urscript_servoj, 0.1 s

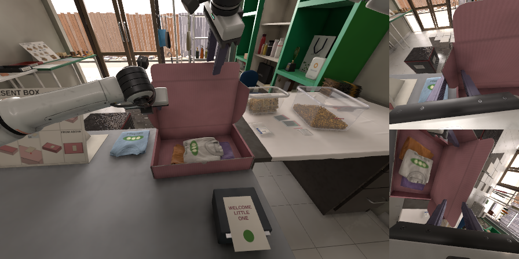R joints 128 16 -102 62 95 -82 -58, 652 -124 1151, 58 -4 -81, 80 23 56, 48. L joints 94 25 -84 93 -136 82 75, 671 106 993, 79 8 -61, 10 -99 0, 44. Torso joints 264. Base. Head -6 36. Camera 157 -9 1249, 80 -8 -59, -10 -99 0
servoj([2.2256, 0.2811, -1.7861, 1.0825, 1.6659, -1.4356, -1.0140]) # right
rq_move(160) # right
servoj([1.6430, 0.4379, -1.4730, 1.6241, -2.3820, 1.4305, 1.3033]) # left
rq_move(168) # left
set_torso([0.264])
set_base([0.000, 0.000, 0.0000])
set_head([-0.1043, 0.6293])

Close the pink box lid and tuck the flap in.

servoj([2.2048, 0.2249, -1.7651, 0.9691, 1.6815, -1.4323, -0.9702]) # right
servoj([1.6398, 0.4386, -1.4742, 1.6248, -2.3846, 1.4281, 1.3055]) # left
set_base([0.000, 0.000, 0.0001])
